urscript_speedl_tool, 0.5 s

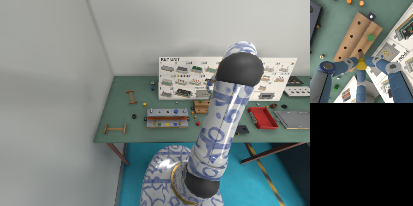R 362 536 502, 0 100 0, -3 0 100, 15, tips 0 -16 147, 14 8 147, -13 8 146. Base. Camera 687, 0 79 61, 100 0 0

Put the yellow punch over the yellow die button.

speedl(in_tool([0.211, -0.071, -0.039, 0.00, 0.00, 0.00]), a=5)
rq_move(254)
set_thumb([0.000, 0.000, 0.000])
set_index([0.000, 0.000, 0.000])
set_middle([0.000, 0.000, 0.000])
set_base([0.000, 0.000, 0.000])
